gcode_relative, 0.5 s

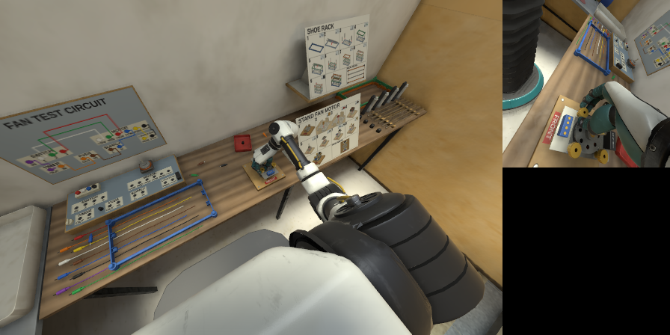R 424 -303 895, -1 -2 -100, 15 99 -2, 15, tips 15 32 125, 24 63 126, 6 62 126, -10 40 66, -21 39 59. Base. Head -29 55. Camera 55 -37 1553, 50 -28 -82, -49 -87 0

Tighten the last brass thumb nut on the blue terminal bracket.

G91 G1 X-1.8 Y0.7 Z0.1 A0.0 B0.1 C-56.7 S0.4
M100 (thumb) 1.6 6.0 -2.4
M100 (index) -1.2 -3.7 -1.2
M100 (middle) -0.8 -2.7 -1.5
M100 (ring) 0.1 -0.1 -5.3
M100 (little) 0.7 0.5 -2.6
